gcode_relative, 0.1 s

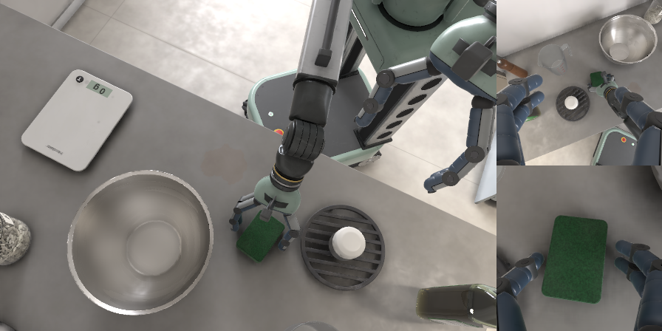R 501 516 26, 40 41 -82, 71 -70 0, 88, tips 0 -53 145, 12 52 147, -12 52 146. L 366 530 432, 53 31 -79, 37 -92 -12, 89, tips 0 54 146, 12 -52 147, -12 -52 147. Camera 602 630 828, -15 -31 -94, -95 32 4

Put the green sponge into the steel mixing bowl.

T1 G91 G1 X-0.8 Y-0.5 Z10.0 A0.0 B0.0 C0.0 S88.0
T2 G91 G1 X0.0 Y0.0 Z0.0 A0.0 B0.0 C0.0 S89.0
